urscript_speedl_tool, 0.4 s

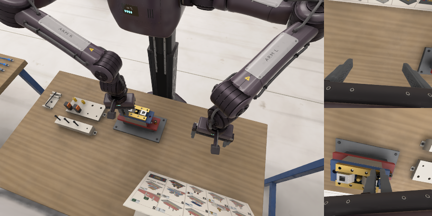R -179 707 379, -1 100 0, -100 -1 2, 8. L 159 684 249, 0 100 0, -95 0 31, 110. Base. Camera 857, -2 87 49, 100 3 0

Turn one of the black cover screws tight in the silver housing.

speedl(in_tool([0.000, 0.007, -0.001, 0.00, -0.01, 0.99]), a=5) # right
rq_move(255) # right
speedl(in_tool([0.000, 0.000, 0.000, 0.00, 0.00, 0.00]), a=5) # left
rq_move(0) # left
set_base([0.000, 0.000, 0.000])
